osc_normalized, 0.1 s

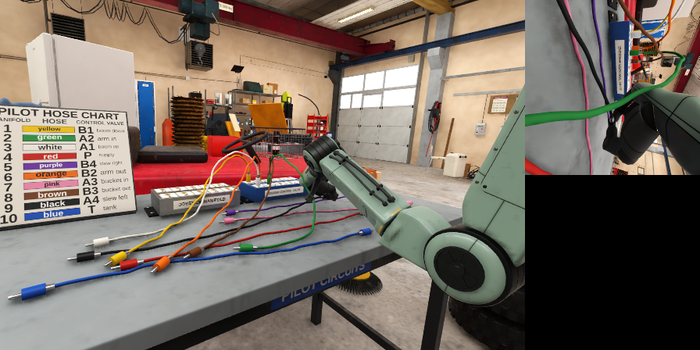R 579 -283 891, -13 -78 -62, 98 -19 3, 2, tips 22 41 128, 24 70 131, 8 54 75, -13 52 66. Camera 133 435 1100, 71 -68 -18, -69 -73 4

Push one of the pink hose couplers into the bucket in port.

[0.000, 0.000, -0.013, 0.000, 0.000, 0.000, 1.00, 0.000, 0.000, 0.000, 0.000, 0.000, 0.000, 0.000, 0.000, 0.000, 0.000, 0.000, 0.000]
